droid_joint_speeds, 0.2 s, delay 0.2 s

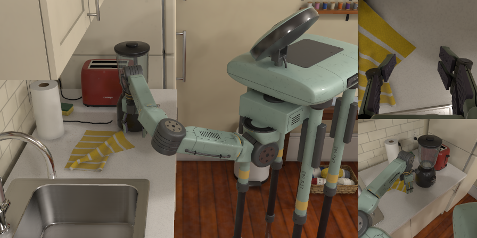R joints 18 108 77 95 71 101 32, 411 -469 80, 0 -1 -100, -52 85 -1, 70. Torso joints 619. Camera 1412 792 1017, -62 -62 -48, -71 70 0

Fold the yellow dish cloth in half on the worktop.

[0.04, -0.07, 0.10, -0.04, 0.10, -0.07, 0.04, 0.59, -0.001]
